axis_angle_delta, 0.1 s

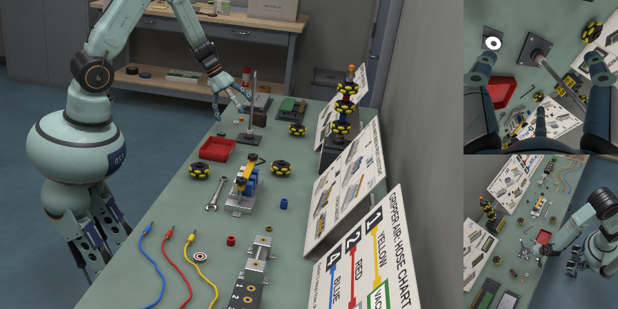R 420 271 120, 58 -2 -81, 81 -3 58, 142, tips 0 -82 146, 70 41 147, -71 41 146. Base. Camera 741 -1495 755, -16 89 -42, 97 21 8

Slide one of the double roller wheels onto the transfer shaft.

position: -0.5 -1.9 0.8; rotation: -0.12 0.80 0.59 2.6; gripper: 12.5; thumb: 0.0 1.5 0.1; index: -1.0 -0.6 0.0; middle: 1.1 -0.6 0.0
base: 0.0 0.0 0.0
